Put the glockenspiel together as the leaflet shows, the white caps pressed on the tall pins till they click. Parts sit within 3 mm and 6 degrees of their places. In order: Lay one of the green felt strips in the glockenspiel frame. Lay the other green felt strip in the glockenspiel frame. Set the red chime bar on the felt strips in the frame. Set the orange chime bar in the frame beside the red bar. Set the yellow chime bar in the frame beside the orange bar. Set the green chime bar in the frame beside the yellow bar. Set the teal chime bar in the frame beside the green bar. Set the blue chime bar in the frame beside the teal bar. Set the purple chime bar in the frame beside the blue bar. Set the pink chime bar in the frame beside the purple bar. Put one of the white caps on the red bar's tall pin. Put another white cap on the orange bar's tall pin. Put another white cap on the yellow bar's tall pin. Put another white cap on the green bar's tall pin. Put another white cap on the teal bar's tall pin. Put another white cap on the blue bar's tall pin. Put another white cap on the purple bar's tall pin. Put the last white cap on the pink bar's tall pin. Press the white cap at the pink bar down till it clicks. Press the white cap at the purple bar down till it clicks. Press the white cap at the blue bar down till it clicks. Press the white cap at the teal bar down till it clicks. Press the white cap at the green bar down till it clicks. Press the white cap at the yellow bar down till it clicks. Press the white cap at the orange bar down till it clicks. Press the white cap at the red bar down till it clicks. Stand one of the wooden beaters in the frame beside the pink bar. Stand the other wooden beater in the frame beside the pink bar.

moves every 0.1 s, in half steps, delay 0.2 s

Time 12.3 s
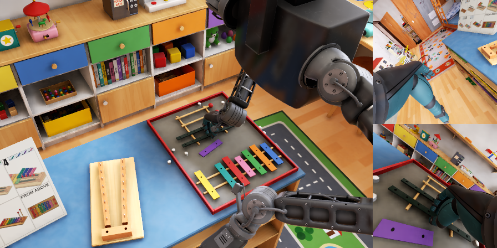C545 R531785525498600503451496587012t515532624i524559625m506559626r490540566e577697574 L521732361500600500586500550096t515512623i521394624m504394625r487393622e626653350

Rt501511497i499497499m500495498r500500497
R500496500t501512496i499495498m500494497
R497470497500498500500t501511497r500500497e497494512
R488446490500496500500r500500497e496490515
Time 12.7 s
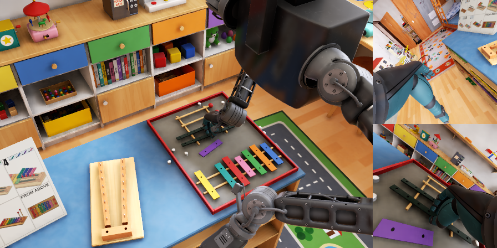C545 R531785525498600503451496587010t515534624i523559625m506558625r490540564e577697574 L521732361500600500586500550096t515512623i521394624m504394625r487393622e626653350

R462446471500486500500e482508505
R438462447500474500500r500500497e466532488
R420478430500466500500e453550476
R417488427500464500500r500501497e444552470
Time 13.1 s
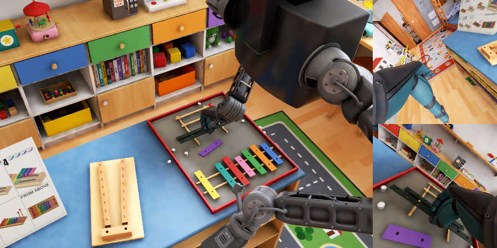C545 R524775519498600503442497582010t515534624i523559625m506558625r490540561e574698575 L521732361500600500586500550096t515512623i521394624m504394625r487393622e626653350

R415494426500464500500e438552468
R415494426500464500500e434546467
R415492426500464500500t500510497r500501498e433542465
R415492426500464500500e433538465
